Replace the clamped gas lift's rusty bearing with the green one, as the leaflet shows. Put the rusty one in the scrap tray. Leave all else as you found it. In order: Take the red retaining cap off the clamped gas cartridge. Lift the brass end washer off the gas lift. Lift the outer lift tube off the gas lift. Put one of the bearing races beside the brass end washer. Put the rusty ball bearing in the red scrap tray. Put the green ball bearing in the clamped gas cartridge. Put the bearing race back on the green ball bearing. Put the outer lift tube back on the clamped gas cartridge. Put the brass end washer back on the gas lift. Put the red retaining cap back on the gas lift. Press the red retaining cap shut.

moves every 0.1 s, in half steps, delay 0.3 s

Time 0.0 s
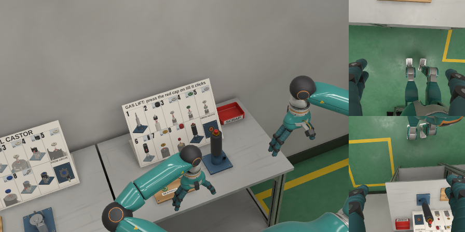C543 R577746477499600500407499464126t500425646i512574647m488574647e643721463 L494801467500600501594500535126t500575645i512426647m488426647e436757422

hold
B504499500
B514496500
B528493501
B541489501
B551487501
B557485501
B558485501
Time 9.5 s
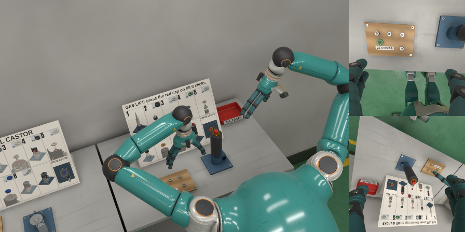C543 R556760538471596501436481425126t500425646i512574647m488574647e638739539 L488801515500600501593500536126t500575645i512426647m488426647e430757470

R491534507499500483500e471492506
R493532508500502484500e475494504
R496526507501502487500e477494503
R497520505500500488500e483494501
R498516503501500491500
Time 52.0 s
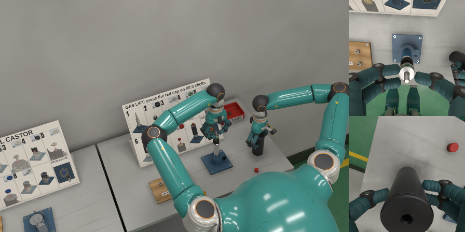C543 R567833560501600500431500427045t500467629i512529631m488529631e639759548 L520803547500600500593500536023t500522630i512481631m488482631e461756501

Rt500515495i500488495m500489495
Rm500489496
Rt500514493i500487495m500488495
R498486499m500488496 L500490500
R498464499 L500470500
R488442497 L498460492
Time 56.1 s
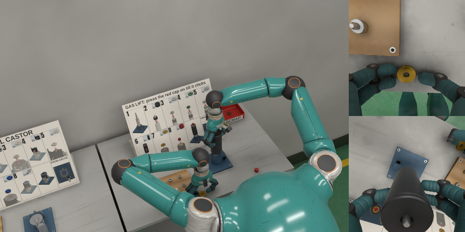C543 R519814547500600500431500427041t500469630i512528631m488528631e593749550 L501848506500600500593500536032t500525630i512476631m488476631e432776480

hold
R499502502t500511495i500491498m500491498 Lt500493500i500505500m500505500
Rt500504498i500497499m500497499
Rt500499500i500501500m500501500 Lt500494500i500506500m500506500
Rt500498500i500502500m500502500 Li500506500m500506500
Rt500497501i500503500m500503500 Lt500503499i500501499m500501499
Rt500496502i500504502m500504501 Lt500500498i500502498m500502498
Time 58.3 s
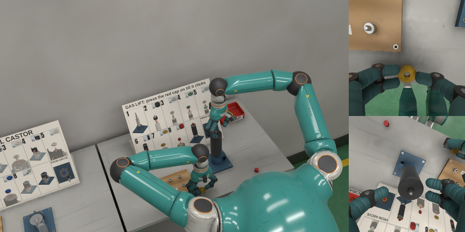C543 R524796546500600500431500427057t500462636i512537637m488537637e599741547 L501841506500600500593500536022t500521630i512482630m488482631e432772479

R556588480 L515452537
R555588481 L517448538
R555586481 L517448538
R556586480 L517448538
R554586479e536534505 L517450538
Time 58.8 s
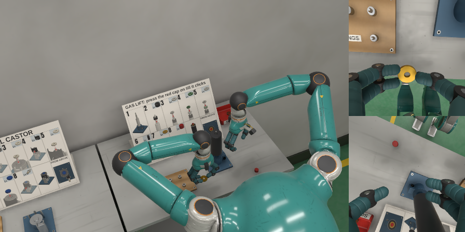C543 R542812539500600501431500427057t500462636i512537637m488537637e616746549 L504828512500600500593500536022t500521630i512482630m488482631e436765482

R551582481e535532504 L516450540
R541566485e528526503 L516448540
R532548489 L517448538
R517524494500498500500 L517448538
L517450538
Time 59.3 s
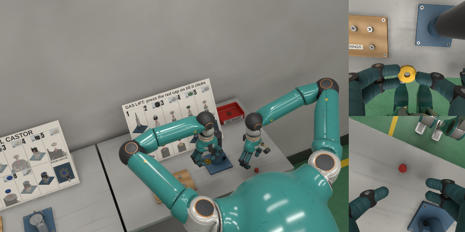C543 R558838534500600500431500427057t500462636i512537637m488537637e628757551 L509812523500600500593500536022t500521630i512482630m488482631e444758489

L517448538
L516450540
L517454542
L520460544
L522482545
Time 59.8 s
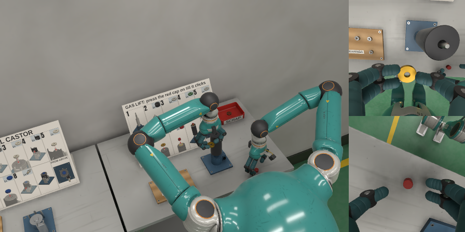C543 R561842533500600500432500427057t500462636i512537637m488537637e629758551 L514800532500600500593500536022t500521630i512482630m488482631e451753493

L520502544
L515514534
L508514521t500494496i500504499
L504510509
hold
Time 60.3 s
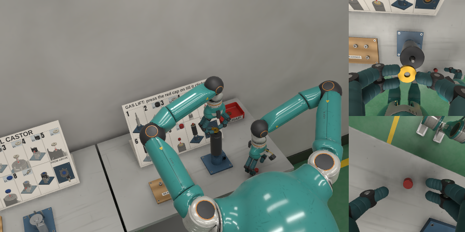C543 R561842533500600500432500427057t500462636i512537637m488537637e629758551 L519793545500600499593500536022t500521630i512482630m488482631e462751500

hold
hold
R500518500t500507494i500492493m500491493 L497510501
R501534498t500512494i500488494m500488494 L498518499
R501536498i500489495m500489495 L498522499
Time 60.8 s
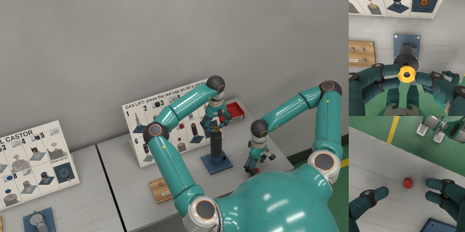C543 R561842533500600500432500427057t500462636i512537637m488537637e629758551 L520794547500600500593500536022t500521629i512482631m488482631e463752501

R500524500i500491498m500491498 L500518500
R500512500 L500518500
Rt500502500i500495500m500496500 L500516500
Rt500505500i500500499m500501500
Rt500507499i500500499m500500499 L500502500
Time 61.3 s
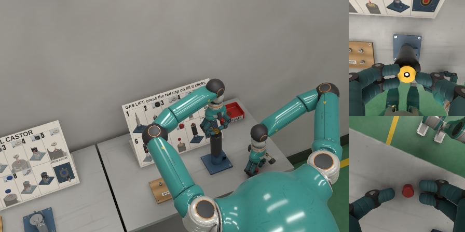C543 R561849533500600500432500427032t500474630i512524631m488523630e628763553 L520799547500600500593500536022t500521629i512482631m488482631e462754501

Rt500502500i500499500m500499500
Rt500499499i500498500
Rt500501501i500498501m500498501 Lt500496498m500504499
Rt500504500i500495500m500496500 Lt500499499i500501499m500501499
Rm500495500 Lt500501500i500499500m500499500
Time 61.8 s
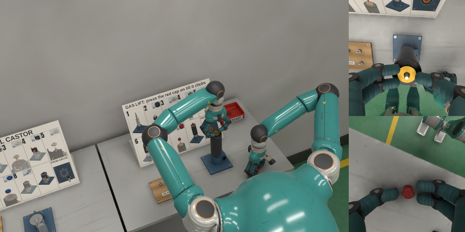C543 R561849533500600500432500427025t500479629i512521630m488521630e628763553 L520800547500600500593500536022t500521629i512482631m488482631e462755501

Rt500504500i500495500m500495500 Lt500502500i500498500m500498500
Rt500503500i500495500m500495500 Lt500504500i500496500m500496500
Rt500503500i500495500m500495500 Lt500509500i500489500m500490500
Rt500503500i500495500m500495500 Lt500513504i500482506m500483506
Rt500501500i500495500m500495500 Lt500514510i500482511m500482511
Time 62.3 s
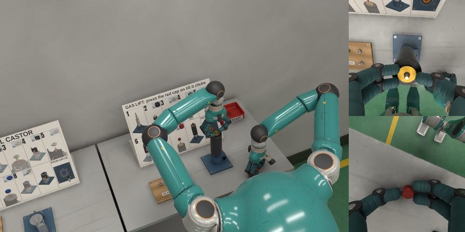C543 R561849533500600500432500427014t500483630i512515630m488515630e628763553 L520800547500600500593500536025t500523629i512480631m488480631e462755501

Rt500500499i500499500m500500499 Lt500512510
Rt500502498i500499499m500499499 Lt500507507
Rt500504497i500498498m500498498 Li500499501
Rt500505497i500497497
Rt500504498
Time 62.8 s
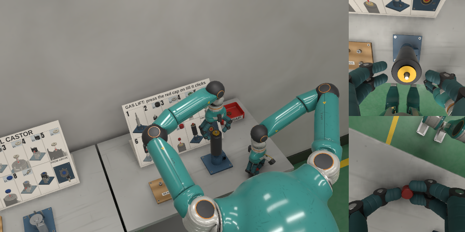C543 R561849533500600500432500427011t500484629i512512631m488512630e628763553 L520800547500600500593500536064t500541640i512460642m488460642e462755501

Rt500505498i500496498m500496498
R500496500t500504499m500496499 L500496500
R500474500 L498480499
R499446502 L496462495e502476492
R497426501 L480464479e483476481
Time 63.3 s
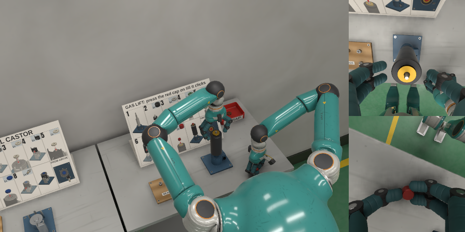C543 R561849533500600500432500427008t500486628i512511630m488511630e628762553 L520800547500600500593500536064t500541641i512460642m488460642e462755501

R492418502 L459476459e457486467
R473418510 L438482440e435492452
R455420517e472458493 L426484429e423496441
R441422521 L422486424e422496428
R433420523 L422486424
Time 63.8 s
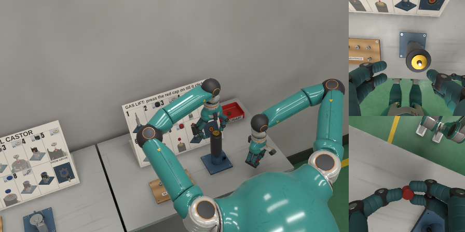C543 R559830534500600500432500427008t500486629i512511630m488511630e630753549 L512792539500600500593500536064t500541641i512460642m488460642e454750494

R432420525 L423486422
R432420525 L422486424
R432420525 L422486424
R429422526 L425484426
R424434527500502500500 L440488441
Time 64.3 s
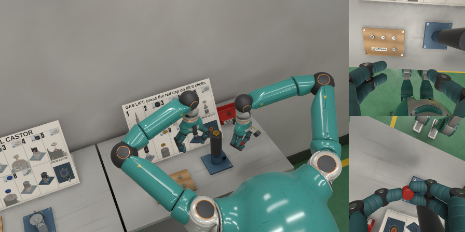C543 R542808540500600500432500427008t500486629i512511630m488511630e616744548 L490789518500600501593500536064t500541641i512460642m488460642e434750473

R421450528 L457492458
R435484524 L478496478
R452512518 L492498493
R477518512
hold
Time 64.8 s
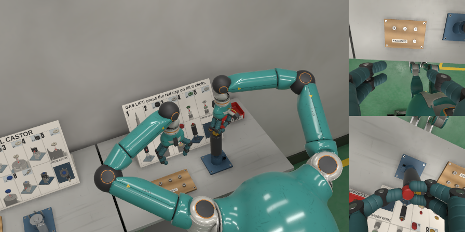C543 R522793546500600499432500427008t500486629i512511630m488511630e597740546 L476786504500600501593500536064t500541641i512460642m488460642e426752454

hold
Rt500503499m500496497
R500502500
R498512499
R498520499
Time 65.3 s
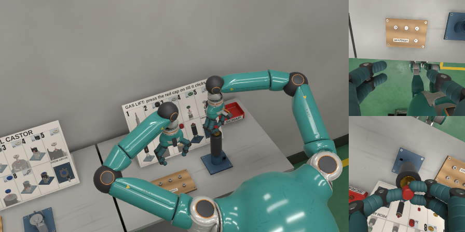C543 R519795548500600500432500427008t500486629i512511630m488511630e594742546 L476786504500600500593500536064t500541641i512460642m488460642e426752455

R498522499
R500520500e503498499
Re503498499
hold
hold
